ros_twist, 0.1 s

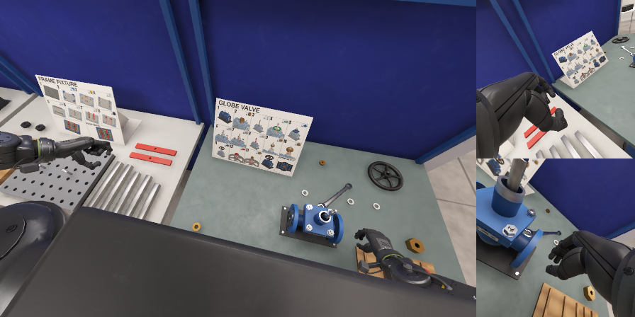R 269 -375 136, 5 0 -100, 99 -9 5, 11, tips 13 28 105, 20 51 105, 5 51 105, -8 34 55, -18 33 50. L 300 481 320, 0 -40 -92, -93 33 -14, 15, tips 14 -20 90, 14 -59 92, 6 -36 62, -8 -34 55, -18 -33 50. Base. Head 13 59. Camera 117 15 796, 50 11 -86, 22 -98 0

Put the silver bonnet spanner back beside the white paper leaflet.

right_twist: {linear: {x: 0.000, y: 0.000, z: 0.000}, angular: {x: 0.00, y: 0.00, z: 0.00}}
right_gripper: {position: 0.011}
right_thumb: {thumb_x: 0.000, thumb_y: 0.000, thumb_z: 0.000}
right_index: {index_x: 0.000, index_y: 0.000, index_z: 0.000}
right_middle: {middle_x: 0.000, middle_y: 0.000, middle_z: 0.000}
right_ring: {ring_x: 0.000, ring_y: 0.000, ring_z: 0.000}
right_little: {little_x: 0.000, little_y: 0.000, little_z: 0.000}
left_twist: {linear: {x: 0.000, y: 0.000, z: 0.000}, angular: {x: 0.00, y: 0.00, z: 0.00}}
left_gripper: {position: 0.015}
left_thumb: {thumb_x: 0.000, thumb_y: 0.000, thumb_z: 0.000}
left_index: {index_x: 0.000, index_y: 0.000, index_z: 0.000}
left_middle: {middle_x: 0.000, middle_y: 0.000, middle_z: 0.000}
left_ring: {ring_x: 0.000, ring_y: 0.000, ring_z: 0.000}
left_little: {little_x: 0.000, little_y: 0.000, little_z: 0.000}
cmd_vel: {linear: {x: 0.000, y: 0.000}, angular: {z: 0.00}}
head: {pan: 0.00, tilt: 0.00}
